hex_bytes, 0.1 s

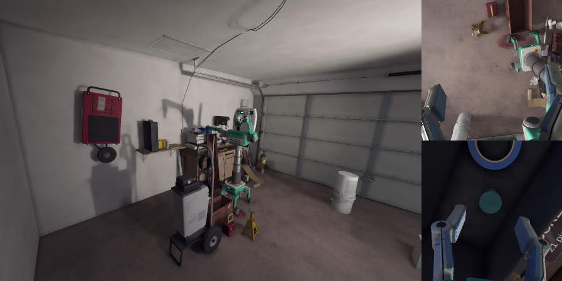R -39 596 3406, 8 99 13, 84 0 -54, 67. L 447 230 1998, 0 100 0, -71 0 70, 116. Base. Camera 711, 1 20 98, 100 -4 0

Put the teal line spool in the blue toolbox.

8298106F08127ED8025BD800800800800800800000800800800
